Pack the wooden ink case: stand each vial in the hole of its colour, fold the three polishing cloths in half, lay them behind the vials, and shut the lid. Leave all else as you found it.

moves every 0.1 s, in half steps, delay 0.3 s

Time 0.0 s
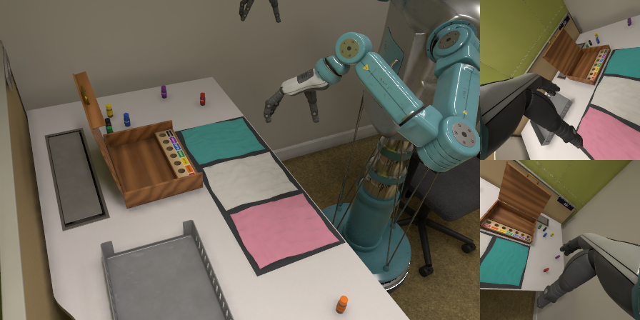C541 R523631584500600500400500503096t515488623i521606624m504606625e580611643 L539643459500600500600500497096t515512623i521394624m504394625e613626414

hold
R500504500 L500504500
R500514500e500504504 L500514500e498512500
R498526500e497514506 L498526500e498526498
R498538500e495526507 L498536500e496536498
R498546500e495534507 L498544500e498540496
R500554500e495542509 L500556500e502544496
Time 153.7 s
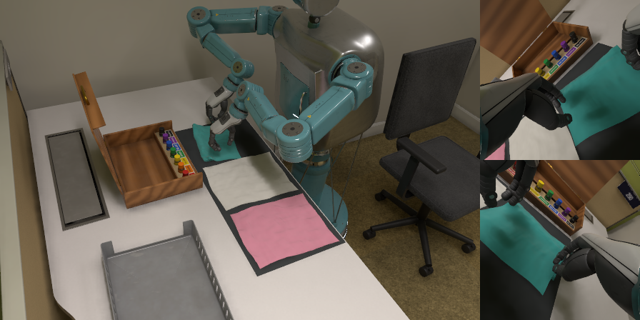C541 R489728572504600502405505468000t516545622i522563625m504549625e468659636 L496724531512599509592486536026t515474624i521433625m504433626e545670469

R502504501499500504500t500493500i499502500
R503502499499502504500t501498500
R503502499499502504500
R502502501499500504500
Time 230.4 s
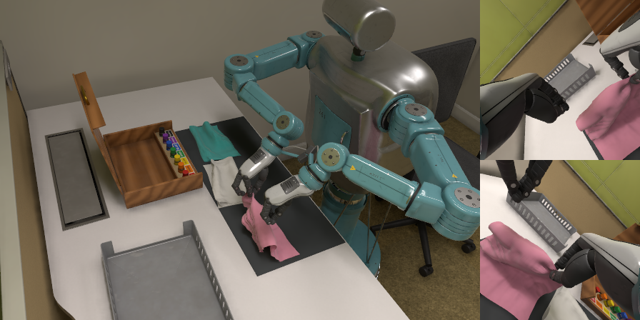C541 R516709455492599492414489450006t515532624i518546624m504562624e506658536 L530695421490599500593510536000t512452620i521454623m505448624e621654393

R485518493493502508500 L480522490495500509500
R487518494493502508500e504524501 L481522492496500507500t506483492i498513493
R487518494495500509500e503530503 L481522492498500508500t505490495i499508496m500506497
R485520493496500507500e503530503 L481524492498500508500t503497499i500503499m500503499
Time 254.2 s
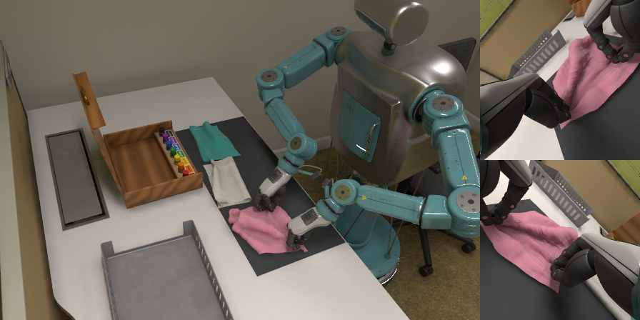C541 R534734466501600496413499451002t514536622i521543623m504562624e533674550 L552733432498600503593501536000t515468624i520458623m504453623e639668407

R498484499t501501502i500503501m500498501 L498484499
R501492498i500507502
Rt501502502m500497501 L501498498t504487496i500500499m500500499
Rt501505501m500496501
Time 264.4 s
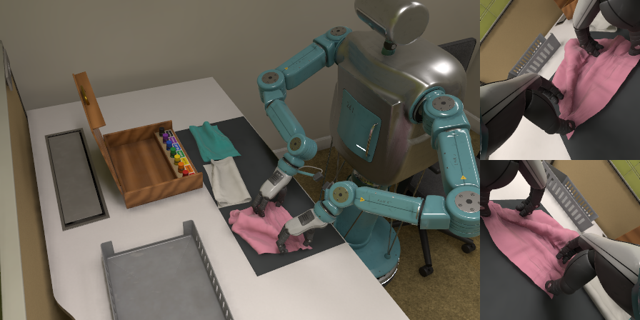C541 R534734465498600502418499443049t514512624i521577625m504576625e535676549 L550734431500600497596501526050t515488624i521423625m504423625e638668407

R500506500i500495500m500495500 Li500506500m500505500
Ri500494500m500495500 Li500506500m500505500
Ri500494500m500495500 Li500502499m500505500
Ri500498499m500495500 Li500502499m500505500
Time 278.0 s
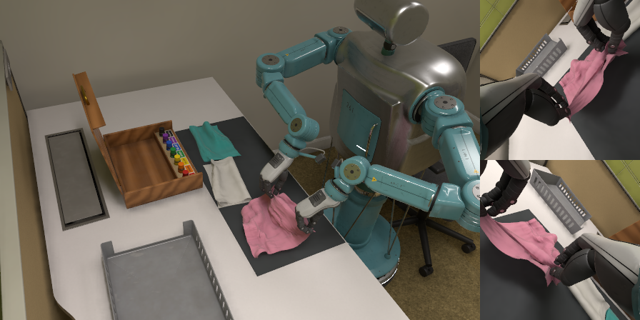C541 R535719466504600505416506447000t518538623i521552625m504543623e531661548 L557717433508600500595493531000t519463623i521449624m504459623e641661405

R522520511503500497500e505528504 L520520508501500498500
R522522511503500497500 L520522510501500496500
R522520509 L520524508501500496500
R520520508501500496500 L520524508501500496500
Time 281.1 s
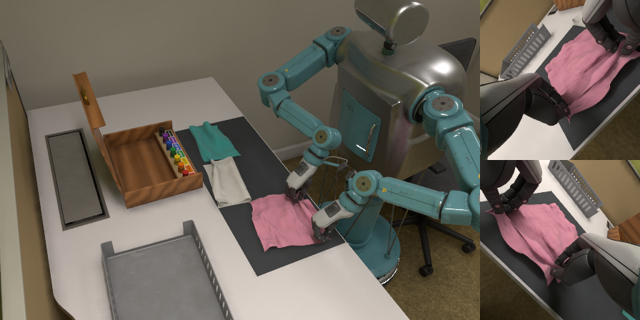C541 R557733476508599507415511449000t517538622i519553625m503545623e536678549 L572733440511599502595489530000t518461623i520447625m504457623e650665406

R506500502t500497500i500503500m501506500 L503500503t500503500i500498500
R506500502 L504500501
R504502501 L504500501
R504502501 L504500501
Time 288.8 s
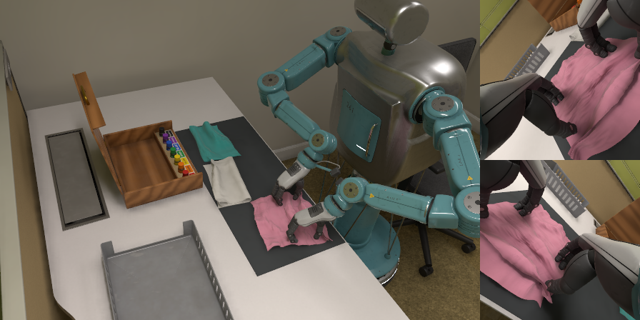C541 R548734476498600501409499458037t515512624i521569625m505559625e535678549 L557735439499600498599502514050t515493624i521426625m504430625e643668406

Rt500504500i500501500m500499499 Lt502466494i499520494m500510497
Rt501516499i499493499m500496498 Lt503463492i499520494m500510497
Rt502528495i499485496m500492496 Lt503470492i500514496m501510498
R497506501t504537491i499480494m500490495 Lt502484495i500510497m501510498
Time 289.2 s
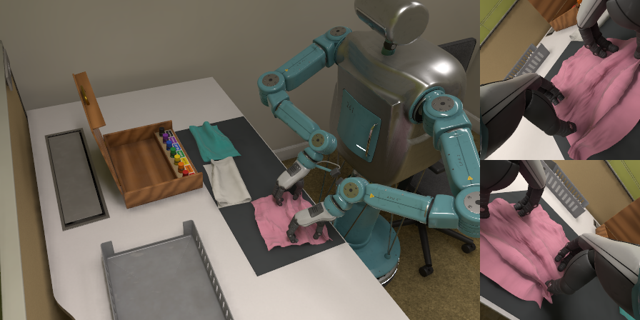C541 R548734476498600501409498458036t515512624i521570625m505555626e535678549 L558735439499600498599501514039t514488624i521434624m504434624e643668406

Rt503532490i499484495m500490496 L501502498i500511497m500509499
Rt502518494i500489497m501491498 L501506498t501486494i499512496m500508498
R500504500i500489496m501490497 Lt501484494i499514496m500508498
Rt501517493i500488496m500489496 Lt501482493i499515495m500509498
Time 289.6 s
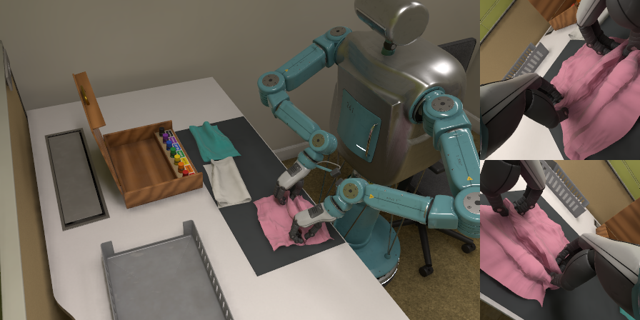C541 R548735476498600501409499458001t516536621i520556621m504548622e535678549 L558735439499600498599501514001t517461620i521446621m505444622e643668407

Rt500519492i499487495 Lt502480492i499516494m500509497
Rt500520491 Lt502478491i499517493m501510496
R499508502t500521491i499486494 Lt501477490m501509496
Rt501522491i499485494 Lt500475490i495516493m501509497
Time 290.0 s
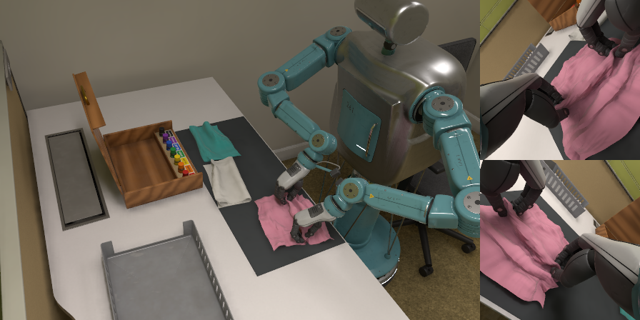C541 R548735476498600501409498458000t518538621i521553622m505546624e535678549 L558735439499600498599502514000t517463621i520448623m504449623e643668407

Li497517492
Rt501523490 L501508496t502474489i498519491m501509496
Ri497485493
R499506502 L501508496t502473488m499509495
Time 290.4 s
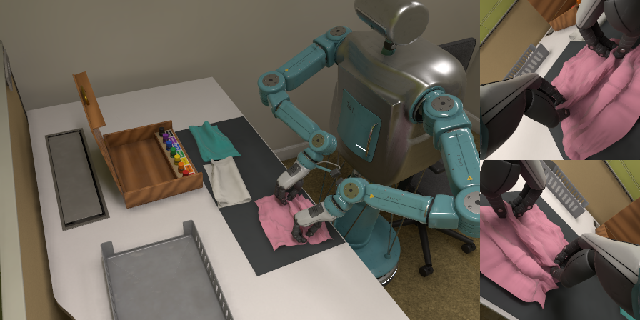C541 R548735475498600501409498457000t518538621i522552623m505545624e535678549 L558735439499600498599502514000t517464622i521450624m504452623e643668407

hold
R499508502 Lt502472488i498519491m499510495
hold
Lt502471487i498520490
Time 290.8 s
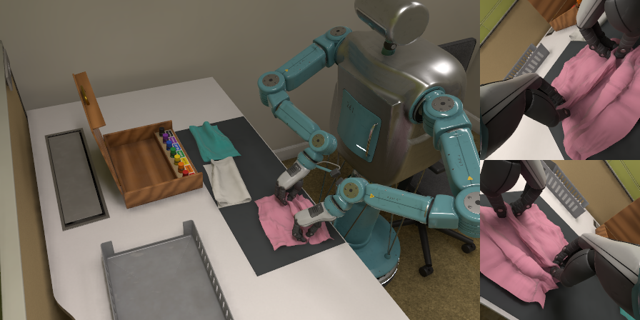C541 R548735475498600501409498458000t518538622i523551624m505545624e535678549 L558735439499600498599502514000t517464623i521450624m506453624e643668406

R499506502 L503508499t502470487i498521490m502509496
hold
Lm502509495
R499508502 Lt502468486i498521489
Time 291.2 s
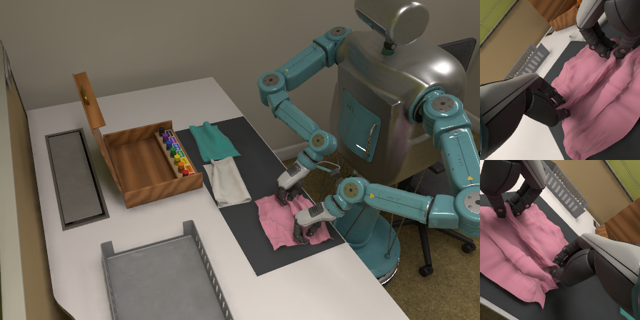C541 R548735475498600501409498458000t518538622i523551624m505545624e535678549 L558735439499600498599502514000t517465623i521450625m503455624e643668407

L503508499i498522489
hold
hold
R501506503 Lt503467485
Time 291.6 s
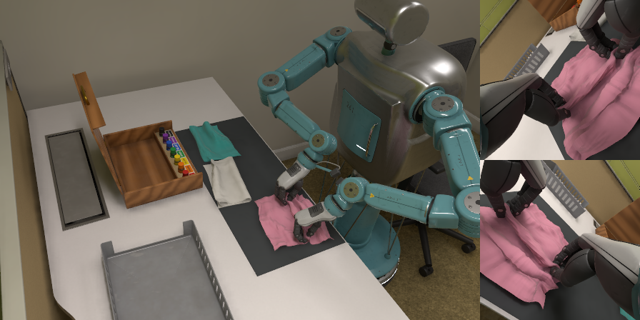C541 R548735475498600501409498458000t518537622i523551624m505545624e535678549 L558734439499600498599502514000t517465624i521451625m504455625e643668406

hold
R499508502
hold
L501508498
R499506502
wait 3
R499492502 L503494499
R499478502 L503482497
R499468502501500498500t500524490 L501470498501500498500
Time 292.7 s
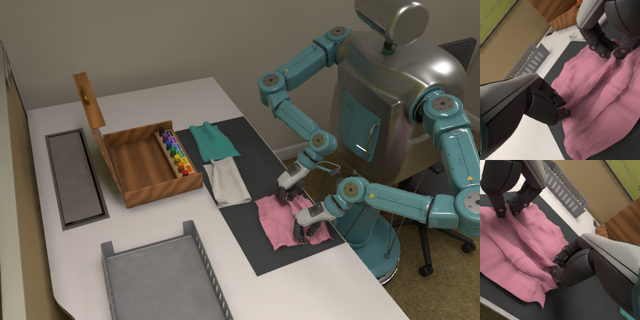C541 R548735475498600501409498458000t518537622i523551624m505545624e535678549 L558734439499600498599502514000t517465624i521451625m504455625e643668406

R499464502 L501464498
R496462501 L501464498
R496462501500498500500i497484492 L499466497
R495464503t500524489 L498466499500498500500
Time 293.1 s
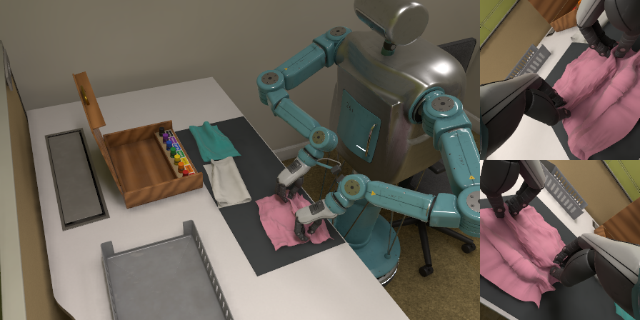C541 R548731476498600501410499457000t518538622i523552624m505545624e534676549 L558731439500600498599501514000t517465624i521451625m504455625e644666406

R495464503500498500500 L498466499
R494464500502496501500i499483492 L498466499
R492462500 L497466497501498498500
R491464501501496498500e489460503 L496466499501496498500
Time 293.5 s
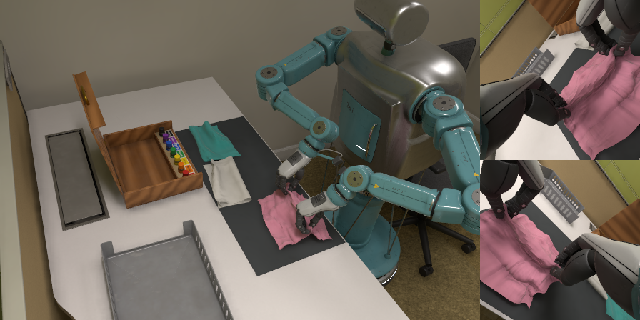C541 R547723476499600501410499457000t518538622i520552624m505545625e533672549 L558723439500600498599500515000t517465624i521451625m504455625e644664406

R491464501 L496464499
R491464501500496500500 L496464499498498499500
R491464501500496500500 L494464498
R487464500500496500500 L494466500500496500500
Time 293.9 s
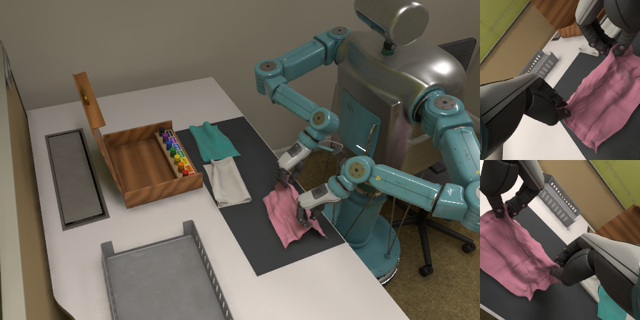C541 R546715476499600502411500454000t519538622i522552624m505545625e531666550 L557716439500600499599500516000t517465624i521451625m504455625e644661405

R485466502500496500500 L492468500
R481468500500496500500 L489468501500496500500e485484500
R479470502500496500500 L485468500500496500500
R474470502500496500500 L483468501500496500500
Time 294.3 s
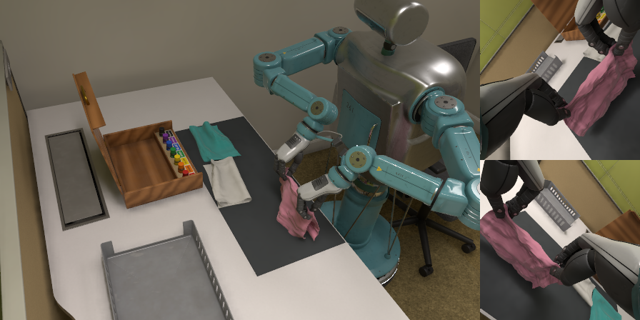C541 R543706476499600501412500452000t519538622i522552624m505545625e529659551 L556707439500600498598500519000t517465624i521451625m504455625e642659405

R472472502500496500500 L481470500500496500500
R472474502500496500500 L479472502498496499500
R470474501500496500500 L479474502498494499500
R470476503500496500500 L479472502500494500500
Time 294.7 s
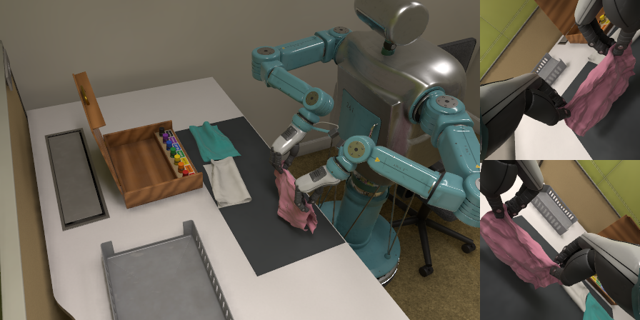C541 R540700476499600501414500449000t519538622i522552624m505545625e528656553 L553701440500600499598500521000t517465624i521451625m504455625e639657405

R470476501500496500500 L479472502500496500500
R470476501500496500500 L479474502500496500500
R472476502500496500500 L479476502500496500500
R476480503500496500500 L481480500500496500500
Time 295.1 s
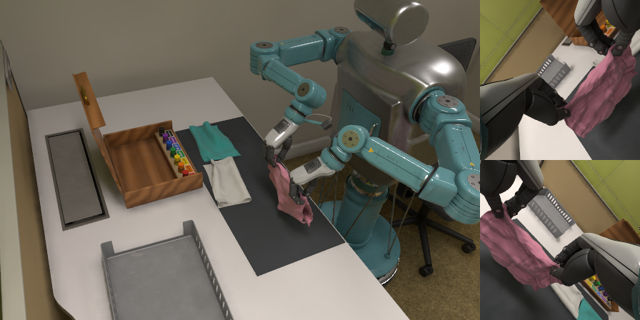C541 R534695476499600501415500447000t519538622i522552624m505545625e526653556 L549695441501600498597500524000t517465624i521451625m504455625e633655406

R480486502 L487484502500496500500
R489492501 L494490500
hold
hold
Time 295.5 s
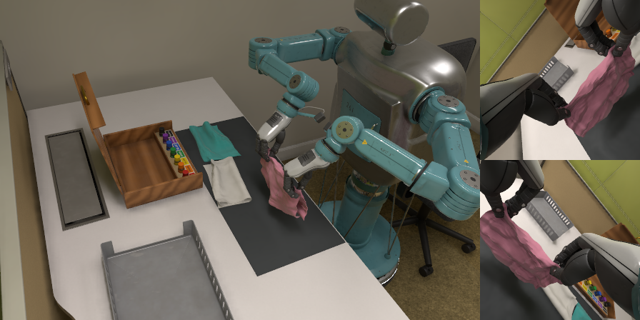C541 R529690476499600501417500444000t519538622i522552624m505545625e525650558 L544690441501600498596500527000t517465624i521451625m504455625e628653407

hold
R497502501
hold
hold
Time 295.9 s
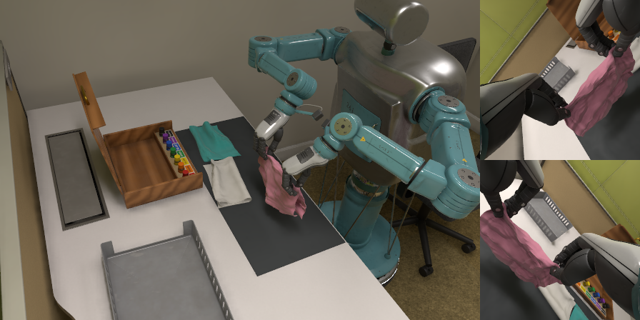C541 R527689476499600501417500444000t519538622i522552624m505545625e525650559 L544689441501600499596500528000t517465624i521451625m504455625e626652407

hold
hold
hold
hold
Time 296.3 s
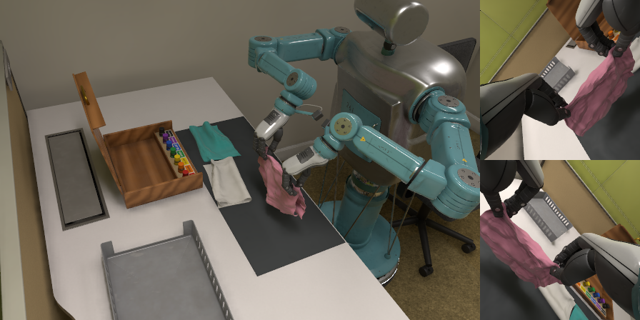C541 R527689476499600501417500444000t519538622i522552624m505545625e525650559 L544689441501600499596500528000t517465624i521451625m504455625e626652407

hold
hold
hold
hold
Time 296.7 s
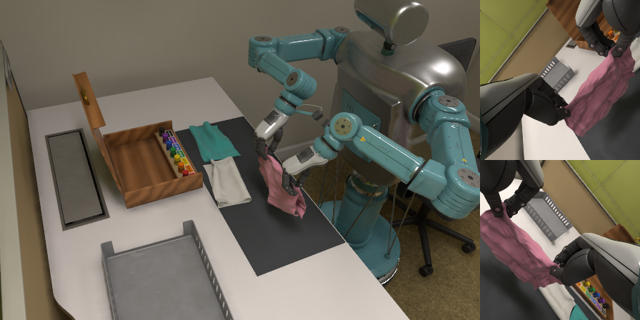C541 R527689476499600501417500444000t519538622i522552624m505545625e525650559 L544689441501600499596500528000t517465624i521451625m504455625e626652407

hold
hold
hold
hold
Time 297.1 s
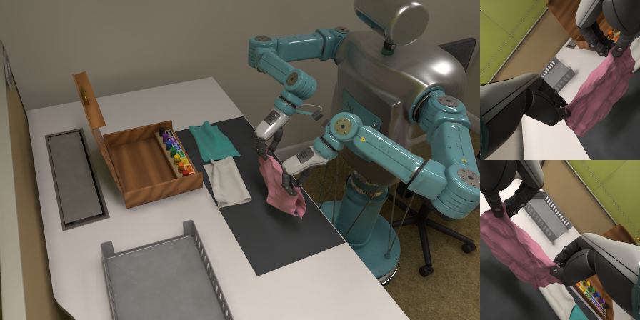C541 R527689476499600501417500444000t519538622i522552624m505545625e525650559 L544689441501600499596500528000t517465624i521451625m504455625e626652407

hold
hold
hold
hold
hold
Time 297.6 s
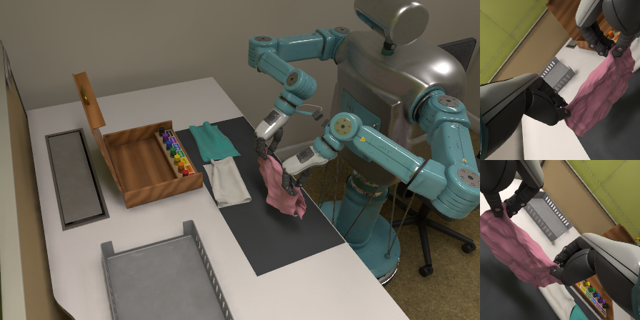C541 R527689476499600501417500444000t519538622i522552624m505545625e525650559 L544689441501600499596500528000t517465624i521451625m504455625e626652407

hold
B503495500
B507485500
B513473500
R494502505500500500500 L495502503498500499500 B518463500
B522454501
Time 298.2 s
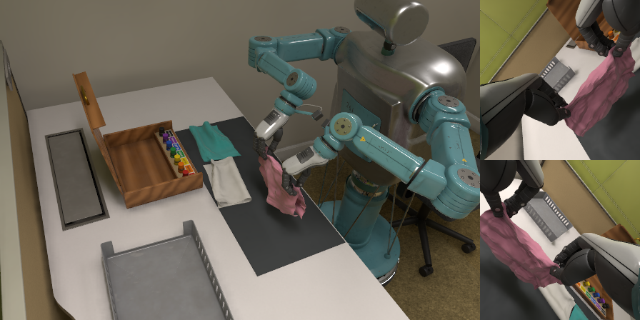C541 R526689477499600501417500444000t519538622i522552624m505545625e522650561 L543689442500600499596500528000t517465624i521451625m504455625e624652409

B525448501
B527444501
B528444501
B527445501
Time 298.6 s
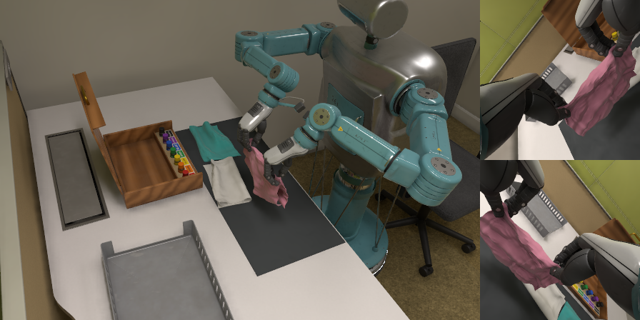C541 R514689487499600501417500444000t519538622i522552624m505545625e511650570 L530689452500600498596500528000t517465624i521451625m504455625e613653418

B525449500
B522455500
B518463501
B513473501
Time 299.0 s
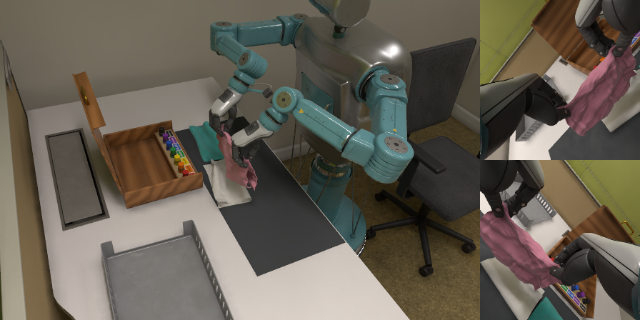C541 R492689504499600501417500444000t519538622i522552624m505545625e490650586 L509689469501600498596500529000t517465624i521451625m504455625e592652435

B508484500
hold
hold
hold
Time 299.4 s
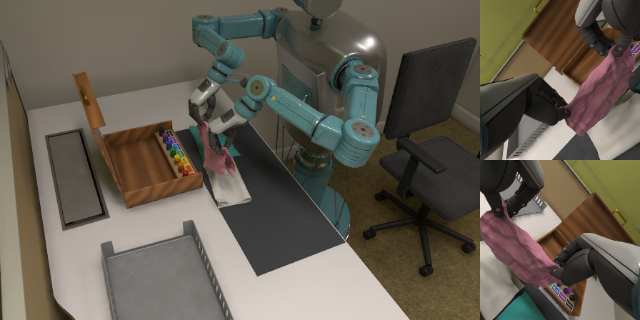C541 R478689515499600501418500443000t519538622i522552624m505545625e475650598 L494689481501600498596500529000t517465624i521451625m504455625e577652447

hold
hold
hold
hold
